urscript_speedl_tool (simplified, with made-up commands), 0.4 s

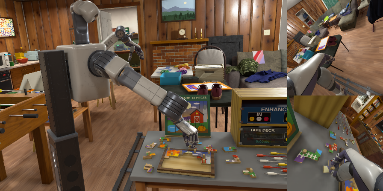R 216 582 1159, 0 100 0, 86 0 -51, 13, tips 15 33 125, 24 61 126, 7 61 126, -10 40 66, -21 39 59. L -64 164 1740, 0 100 0, -82 0 -57, 96, tips 15 12 123, 21 -106 124, 4 -106 125, -13 -107 122, -28 -104 102. Base. Camera 611, -1 25 97, 100 6 0

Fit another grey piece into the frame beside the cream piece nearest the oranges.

right: speedl(in_tool([0.001, 0.000, 0.008, 0.00, 0.00, 0.00]), a=5)
right: rq_move(255)
right: set_thumb([0.000, 0.006, 0.000])
right: set_index([0.000, -0.016, 0.001])
right: set_middle([0.000, -0.009, 0.000])
right: set_ring([0.000, 0.000, 0.000])
right: set_little([0.000, 0.000, 0.000])
left: speedl(in_tool([0.000, 0.000, 0.000, 0.00, 0.00, 0.00]), a=5)
left: rq_move(0)
left: set_thumb([0.000, 0.000, 0.000])
left: set_index([0.000, 0.000, 0.000])
left: set_middle([0.000, 0.000, 0.000])
left: set_ring([0.000, 0.000, 0.000])
left: set_little([0.000, 0.000, 0.000])
set_base([0.000, 0.000, 0.000])
